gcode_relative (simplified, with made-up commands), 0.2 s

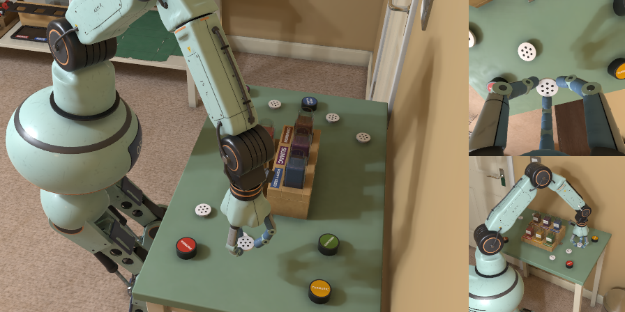R 340 -379 74, 0 0 -100, 48 -88 0, 32, tips 0 -23 147, 22 13 146, -20 12 147. Base. Camera 318 -1093 954, 0 74 -67, 100 0 0

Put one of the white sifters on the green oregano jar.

G91 G1 X5.3 Y46.7 Z22.9 A-0.4 B-0.2 C18.3 S17.4
